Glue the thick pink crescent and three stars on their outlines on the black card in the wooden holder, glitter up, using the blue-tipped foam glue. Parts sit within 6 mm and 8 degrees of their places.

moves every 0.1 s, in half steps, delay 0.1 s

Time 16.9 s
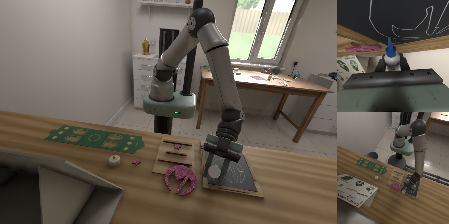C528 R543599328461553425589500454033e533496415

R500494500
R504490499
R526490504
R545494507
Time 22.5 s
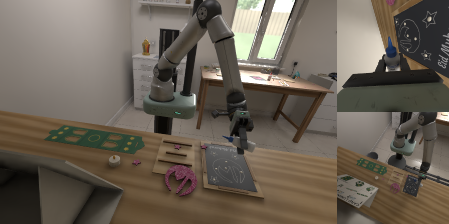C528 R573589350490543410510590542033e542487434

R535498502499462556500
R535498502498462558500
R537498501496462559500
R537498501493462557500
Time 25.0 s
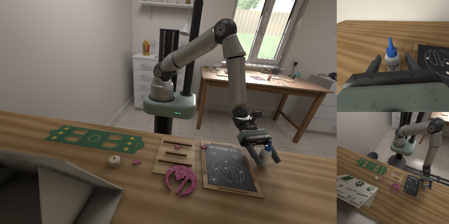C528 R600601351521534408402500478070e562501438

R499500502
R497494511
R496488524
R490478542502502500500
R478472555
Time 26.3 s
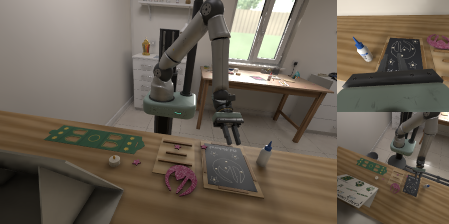C528 R566594366505548412400499494025e544481445

R396506503513520501500
R393508502515522501500
R396510503514524499500
R398512503514526497500
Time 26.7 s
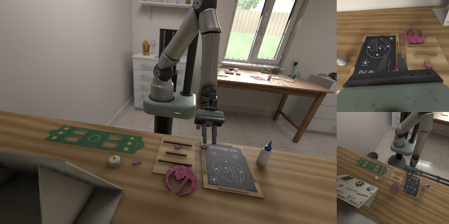C528 R546595366493556417400499508025e537478445

R402510504512526497500
R412510503510522498500e480494493
R435510502508516498500
R459506502506510499500
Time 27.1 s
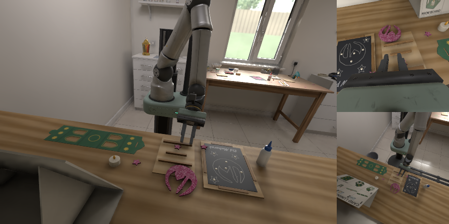C528 R523598367479564426404500527025e530476442

R480502501502506500500
hold
hold
hold
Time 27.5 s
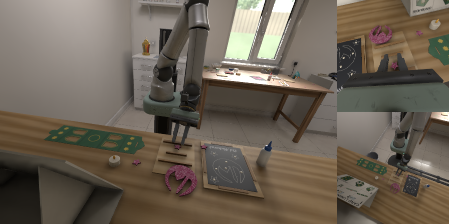C528 R519598367477565428405500531025e529476442

hold
hold
hold
R502500500
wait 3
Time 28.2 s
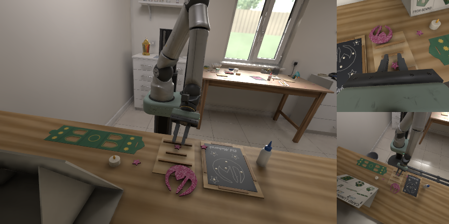C528 R519598367477565428405500531025e529476442

R498508500
R498518500
R498526499
R498530499
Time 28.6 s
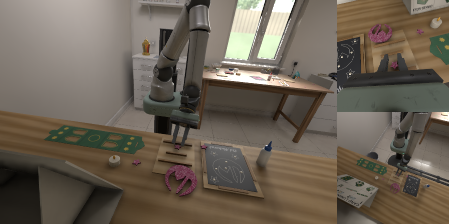C528 R519601367477565428405500530025e530477440

R496524501
R500514500500500500497
R500506500
hold
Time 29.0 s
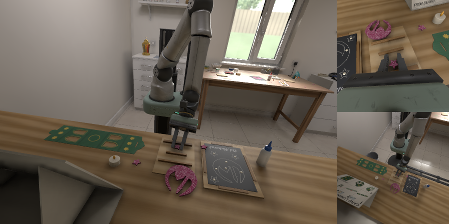C528 R519605367477565428405500531022e533480435

R500500500500500500497
hold
R500500500500498500497
hold
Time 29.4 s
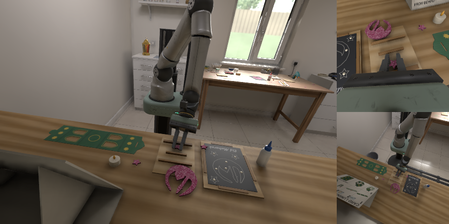C528 R519606367477565428405500530017e533481435

R500500500500500500497
R500500500
hold
R500498500500500500497
R500494500
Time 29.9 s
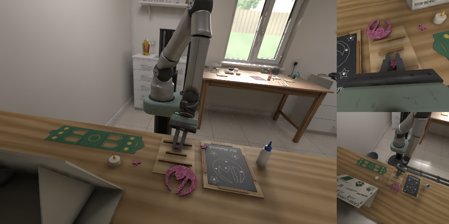C528 R519605367477565427405500530015e532480435

R500486500502500500500
R503474495507498502500
R511466487512496505497
R522472474522490505500
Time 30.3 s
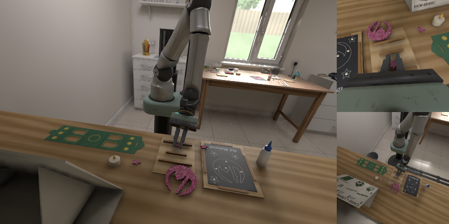C528 R519602367477566429404498530014e531478438

R533482465532484503500
R536490462530480497500e523502517
R537496466524478490500e540512511
R534502469521476486500e573530511
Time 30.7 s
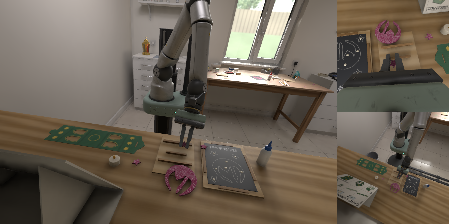C528 R525598360483579441402493518013e532476444

R538498464517470484500e554530495
R549494455511462477500e494514467
R545498450502460475500e458504446
R549498447490458476500e464510445
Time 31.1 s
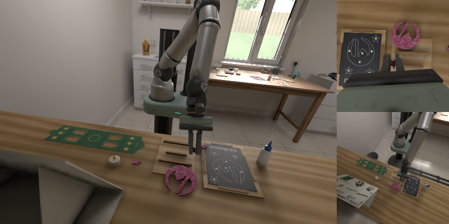C528 R534598352506587450400505495013e540481442

R552498444477460481500e492522452
R549500441467464490500e521536460
R544506444463470499500e546546468
R533514451465478507500e558554477
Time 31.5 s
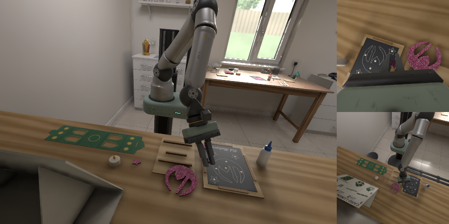C528 R545597339533576444408514464013e538486432

R524524463473486509500
R512532481485494506500
R504528493493498504500
R500520500
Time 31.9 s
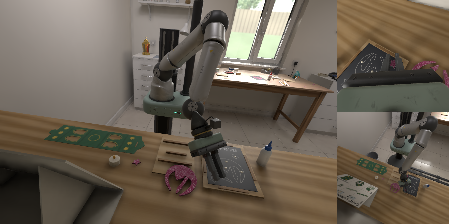C528 R551603331536565434412500452013e550498427

R500510500
hold
hold
hold
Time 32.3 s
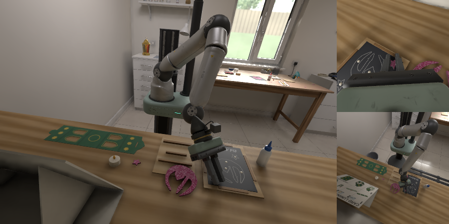C528 R551604331536565433412500452013e551499426

R500502502500500500507
hold
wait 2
R500494500
R498486500
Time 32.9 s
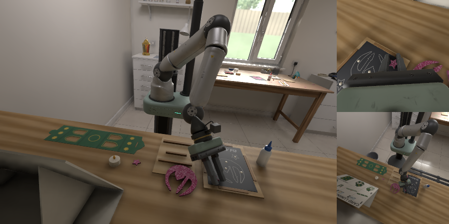C528 R551605331536565433412500452020e551499426

R490476502
R478466503501496498500
R459468508501488498540
R433478514501482496540
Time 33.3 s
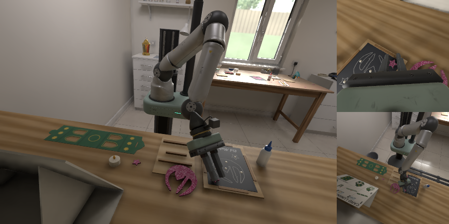C528 R549600331537565434413500451020e548495428

R420492518501480494540
R416504517501478494517
R430510515499480494500
R451510510499488494500
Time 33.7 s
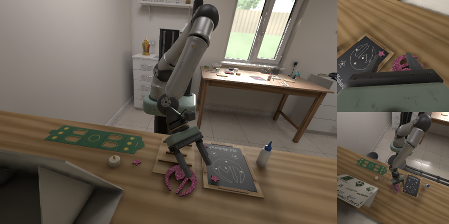C528 R532597335549564440421503439075e536492421

R473506507499494496500
hold
hold
hold
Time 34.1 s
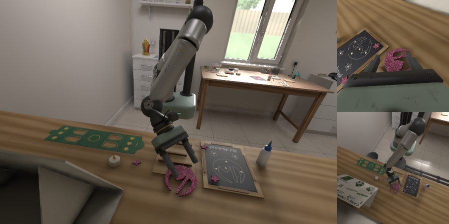C528 R525598337554562443425505434075e531494416

R500508498
R500518498e509516487
R500526500e510522483
R500530500500498500500
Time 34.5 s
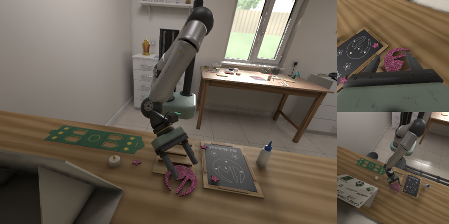C528 R525601336554562443425505434075e532497414

R498524500
R500514500
hold
hold
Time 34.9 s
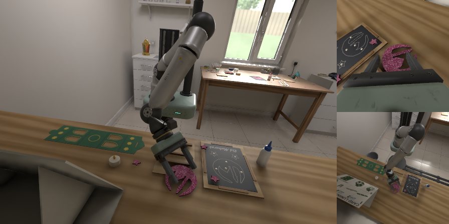C528 R525605336555562444426505433075e533499412

R500500500500500500497
hold
R500500500500500500497
hold
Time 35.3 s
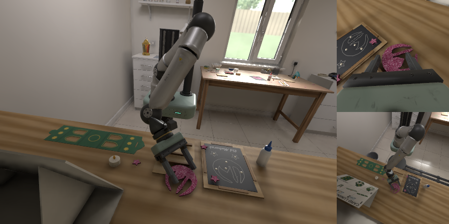C528 R525605336555562444426505433072e533500412

R500500500500500500497
hold
R500500500500500500497
hold
R500498500
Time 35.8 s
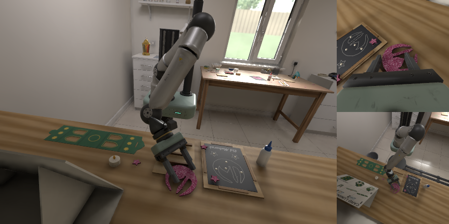C528 R525605336555562444426505433065e533500412

R500494500500500500497
R500488500
R507478502500498500500
R518468506500494500497
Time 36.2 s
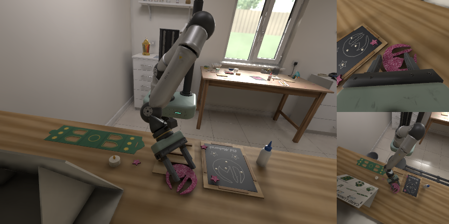C528 R526603337555562444426505433063e532498413

R538466513500486500500
R556470519498478500500
R574480525498472499497
R581490529498468499500e520498516
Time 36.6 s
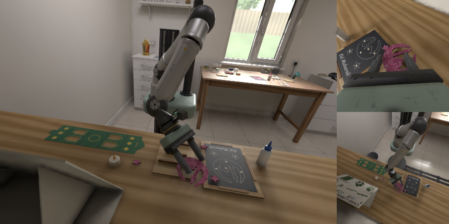C528 R537596341563561452437504422061e533493419

R583496529496468499500
R583500529496466499497
R579504528496466499500
R573510527496470499500
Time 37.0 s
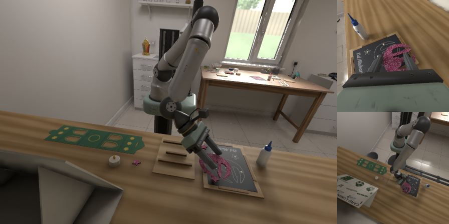C528 R555596347574560468459502409060e538494420

R559518523495476497500
R543526516498482499497
R522524507498490499500
R507516504e513516493
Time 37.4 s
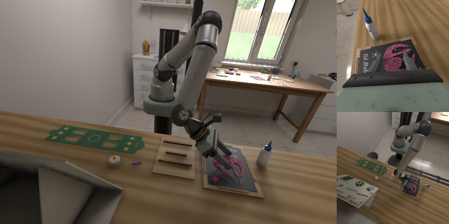C528 R565600350578558477471500404059e541497419

R500510500500500500500e510510498
R500504500500500500497
hold
hold
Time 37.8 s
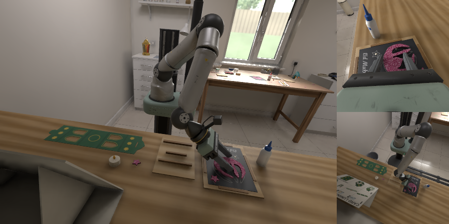C528 R565602350578558477472500404057e542499418

R500504500
R500508500
R500510500500500500497
R500510500
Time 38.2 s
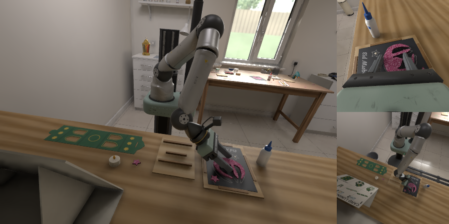C528 R565604351578558477472500404056e542500417

hold
R500500500500500500513
R500500500
hold
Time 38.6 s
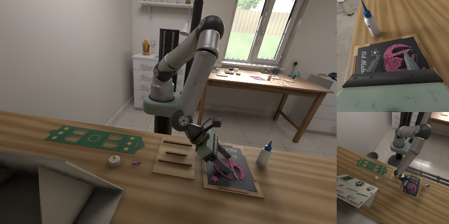C528 R565604351578558477472500404069e543501417

hold
R500498500
R500492500
R500484500
